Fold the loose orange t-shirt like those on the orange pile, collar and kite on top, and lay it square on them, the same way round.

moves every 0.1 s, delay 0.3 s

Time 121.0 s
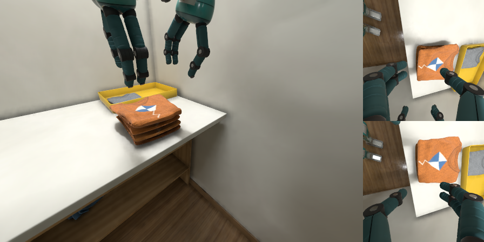C530 R502507337477596516441473576068t500457646i512542647m488542647e586447304 L474508315490596526441474576068t500543645i512458647m488458646e417445259 E480530

hold
R500501503 L497501501501500501500
R500501506502500501500 L493501502
R498501510503500502500 L489502504502499502500
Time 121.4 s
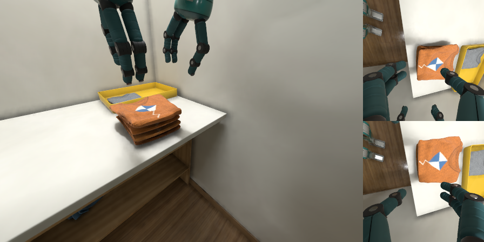C530 R502507337478596515440474576069t500456646i512542647m488543647e585447304 L473507315490596525440474576069t500544645i512457646m488457646e417445259 E480530

R497502514504501503500 L486502505504499504500e496496497
R497504519506501503500 L482503507505500505500e495495496
R497505522507501504500 L479504508505500505500
R495506523507501505500 L478506509506499506500
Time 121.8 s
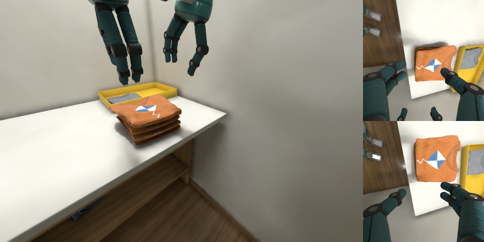C530 R502507340476596518441471575069t500456646i512542647m488543647e586447304 L471508316488596527441472575070t500544645i512457646m488457646e416445258 E480530

R494507524507500505500 L477507510506499506500
R494508524508500504500 L478507510506499506500
R494508522508501504500 L479508510506499506500
R493509521508501505500e497506502 L480509511506500506500
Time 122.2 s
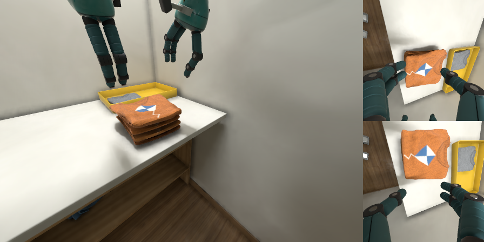C530 R500509349471592527444461573069t500456646i512543647m488543647e586450305 L462510320481592534443461572070t500544645i512457646m488457646e413444256 E480530

R493509521508501505500 L480510511506500507500
R493509521508501505500 L481510511506499507500
R493511519507501505500 L482510511506499506500
R493511519507501505500 L483511512507499506500
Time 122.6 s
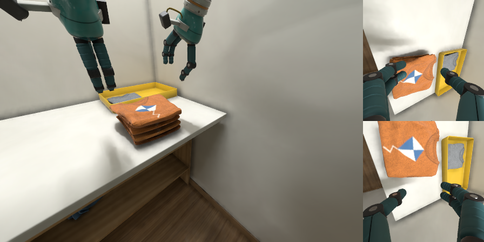C530 R497512359466586537447450568069t500456646i512543647m488543647e584453306 L452513325472586542446450568070t500544645i512457646m488457646e411445255 E480530

R492511519508500505500 L484511513507499506500
R492512519508501504500 L485512513506499506500
R492512518508501504500 L486512513506500506500
R492512517508501505500 L487512513506500507500
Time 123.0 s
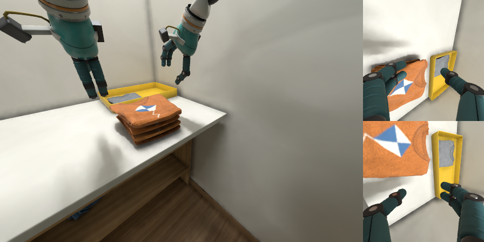C530 R494517368460579547452439563069t500456646i512543647m488543647e582458307 L444517330464579550451439562070t500544645i512457646m488457646e410449256 E480530

R492512518508501506500 L487513513507500506500
R490514517508500506500 L487515513508500506500
R490516515508500506500 L488515513508500506500e506512505
R489517513507500506500 L489517513507500506500
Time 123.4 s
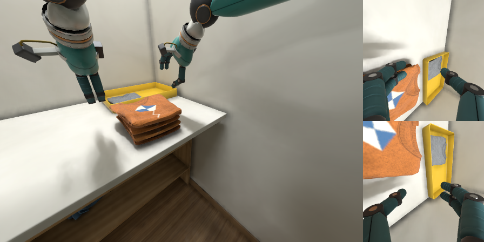C530 R490522376456570556457429555069t500456646i512543647m488543647e580465308 L437522336456570556457429555070t500544645i512457646m488457646e411453257 E480530

R490516512507500506500 L490516513507500506500
R491515510506500505500 L492516511506500505500
R493512508505500504500 L494512509505500503500
R495508506504501503500 L496508506504500502500
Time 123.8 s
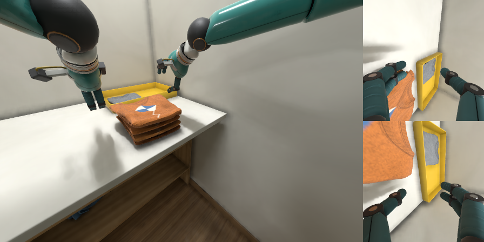C530 R486528383450559563463420547069t500456646i512543647m488543647e576474309 L432529342450559563464419547070t500544645i512457646m488457646e413459259 E480530

R497507504503501502500 L497506504503500502500
R498503502 L499503502
hold
L500500500
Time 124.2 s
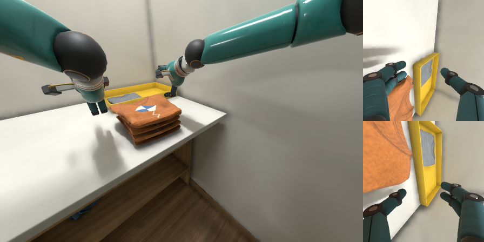C530 R482533387447552567468414541069t500456646i512543647m488543647e573483308 L429534346447552568468414540070t500544645i512457646m488457646e415465261 E480530

hold
hold
R500500499 L501500500
R499500498 L502500500
R498500497 L504500501
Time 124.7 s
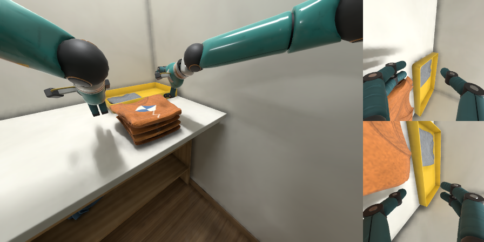C530 R482534387447550568469413540069t500456646i512543647m488543647e572485307 L429535347447550568469413539070t500544645i512457646m488457646e415466261 E480530

R498501496 L505500502
R497501495 L506500502
R496501494 L507501502
R495500493e499499501 L508501503
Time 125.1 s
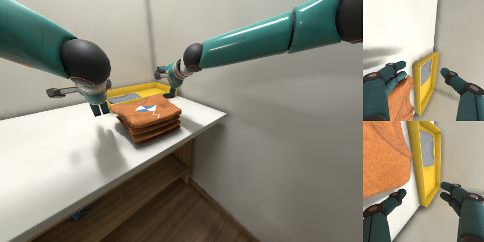C530 R481534386447550568469413539069t500456646i512543647m488543647e573485307 L430535347447550568469413539070t500544645i512457646m488457646e416466261 E480530

R494500493 L507501504
R494500495 L507500505
R494500495 L507500505
R495500495 L506500504
